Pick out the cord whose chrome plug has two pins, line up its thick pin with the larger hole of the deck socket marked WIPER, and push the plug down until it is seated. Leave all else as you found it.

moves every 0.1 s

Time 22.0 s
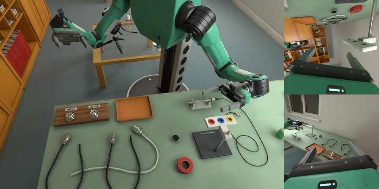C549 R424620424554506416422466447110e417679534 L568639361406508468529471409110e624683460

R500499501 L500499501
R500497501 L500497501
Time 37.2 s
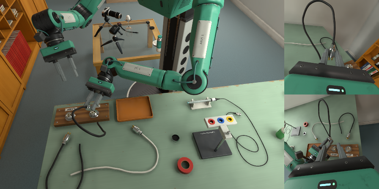C549 R433623373533576443406517469036e417617493 L445650359464523410407494535023e552629380

R513519482511505500500 L490486513487500503500
R511516485509504500500 L492487511489500502500
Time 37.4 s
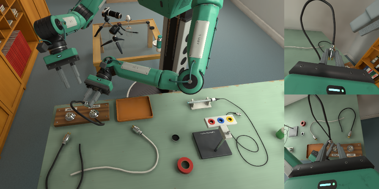C549 R436627369531580449406520474036e419615487 L442647362464514408407495536023e549630381

R508510489506503501500 L495490508492500501500
R506506494503502501500 L497493505496500500500
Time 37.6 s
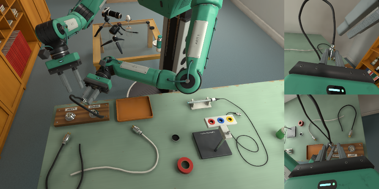C549 R437629367530582452405520477036e421613483 L442646363464509407407496536023e547630382

R503502499501501500500 L499496503498500500500
hold
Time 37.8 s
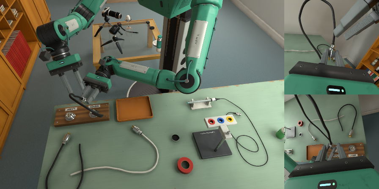C549 R438630367530583452405521477036e422613482 L441645363464509407407497536023e546630382

L500499502
hold
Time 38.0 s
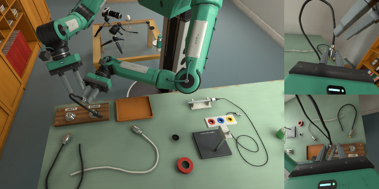C549 R438630367530582452405521477036e422613482 L441645363464509407407497536023e546630382

hold
hold
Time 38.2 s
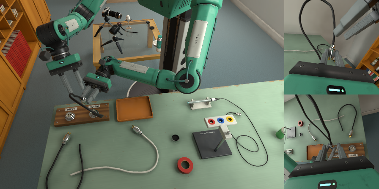C549 R438630367530582452405521477036e422613482 L441645363464509407407497536023e546630382

hold
hold
R500498502
hold
R500498502
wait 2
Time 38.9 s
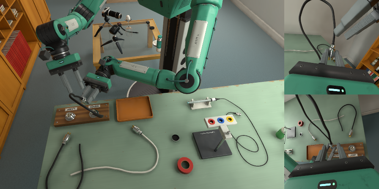C549 R438630367530582452405521477036e422613483 L441645363464509407407497536023e546630382

R505507499
R508516496
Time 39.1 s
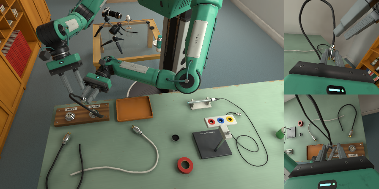C549 R438631367530582452405521477036e422613482 L441645363464509407407497536023e546630382

R509519494
R508518494
